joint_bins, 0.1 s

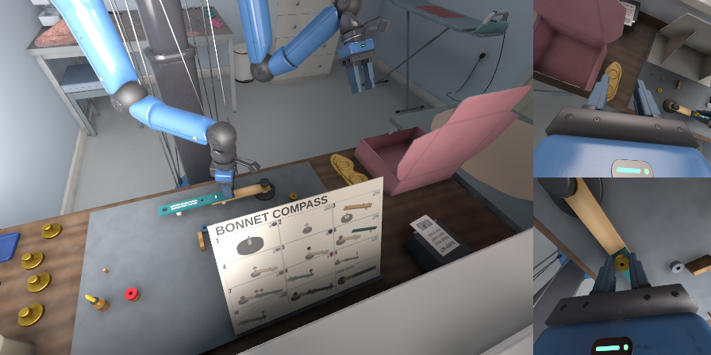R joints -31 1 94 0 -95 156, 392 -30 70, 0 0 -100, 82 -57 0, 26. L joints 40 4 135 25 -107 154, 444 408 346, 61 0 -79, 0 -100 0, 45. Torso joints 752. Base. Camera 855 -206 689, -54 38 -75, 53 85 4

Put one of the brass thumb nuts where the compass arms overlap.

128 128 128 128 128 133 112 128 128 128 128 128 128 121 128 128 128 128
